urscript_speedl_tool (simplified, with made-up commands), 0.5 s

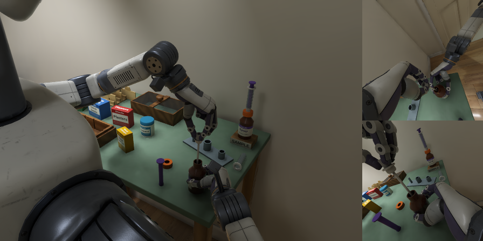R 56 559 637, -65 46 61, 68 -1 74, 44, tips 16 16 125, 24 74 125, 6 75 125, -10 41 57, -22 41 51. L 52 409 637, 0 100 -1, -98 1 20, 6, tips 15 -35 124, 24 -55 126, 6 -58 125, -10 -42 56, -22 -42 51. Base. Camera 608, 0 50 87, 100 -1 0

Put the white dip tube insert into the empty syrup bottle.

right: speedl(in_tool([0.000, 0.000, 0.000, 0.00, 0.00, 0.00]), a=5)
right: rq_move(178)
right: set_thumb([0.000, 0.000, 0.000])
right: set_index([0.000, 0.000, 0.000])
right: set_middle([0.000, 0.000, 0.000])
right: set_ring([-0.002, 0.002, -0.001])
right: set_little([0.000, 0.000, 0.000])
left: speedl(in_tool([-0.001, 0.001, 0.117, 0.00, 0.00, 0.00]), a=5)
left: rq_move(255)
left: set_thumb([0.002, -0.002, 0.000])
left: set_index([-0.001, 0.003, 0.000])
left: set_middle([0.000, 0.000, 0.000])
left: set_ring([0.000, 0.000, 0.000])
left: set_little([0.000, 0.000, 0.000])
set_base([0.000, 0.000, 0.000])
